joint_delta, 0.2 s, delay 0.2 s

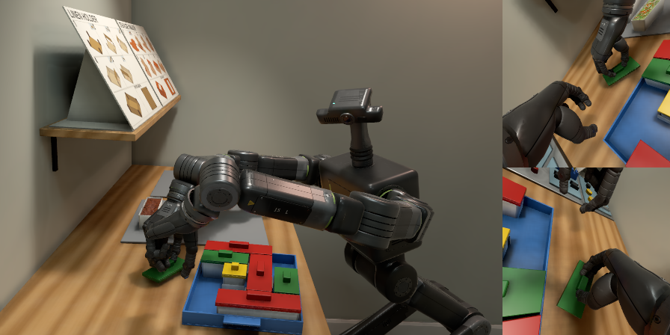R joints 112 -7 -82 43 82 -64 12, 682 134 884, -1 0 -100, 77 64 -1, 26, tips 15 25 124, 24 67 125, 6 66 125, -10 43 56, -22 42 51. L joints 124 37 -97 46 121 -75 -41, 695 294 952, 0 0 -100, -65 76 0, 36, tips 15 -21 124, 23 -72 125, 6 -72 125, -10 -40 66, -21 -39 59. Torso joints 125. Base. Camera 843 1067 1365, -34 -90 -25, -94 34 7

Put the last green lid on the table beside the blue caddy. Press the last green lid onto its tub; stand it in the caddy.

R491495496491499514491485t501520494i498490497m500490496r500499500l500500500 L501500500500500499500501t500500500i500500500m500500500r500500500l500500500 B500500500
